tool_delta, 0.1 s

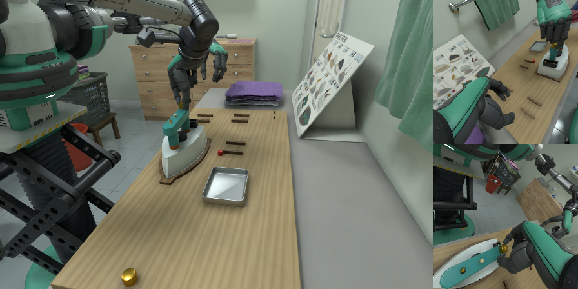R -97 208 611, -1 100 3, -48 -3 88, 17, tips 15 24 124, 15 68 125, 7 44 68, -10 41 60, -22 40 54. L -32 209 871, -17 96 -20, -75 0 67, 36, tips 15 -21 125, 24 -73 126, 7 -72 126, -10 -40 66, -21 -39 59. Base. Camera 364, -2 48 88, 100 4 0

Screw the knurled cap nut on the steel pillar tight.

R500502501499502442500t500500500i499500500m500500505r500499506l500500504 L500500499500500500501t500500500i500500500m500500500r500500500l500500500 B500500500
